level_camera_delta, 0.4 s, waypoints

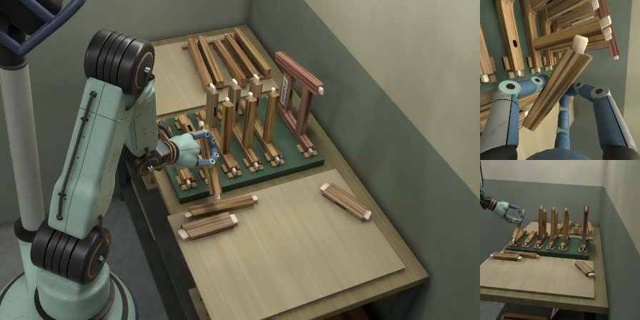R -3 1122 1112, 64 48 60, 74 -60 -30, 21, tips 0 -28 146, 6 12 140, -6 12 140. Base. Camera 1315, 5 72 69, 100 -7 0

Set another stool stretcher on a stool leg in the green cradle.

R490474564574530510485t500534482i482481483m518481483
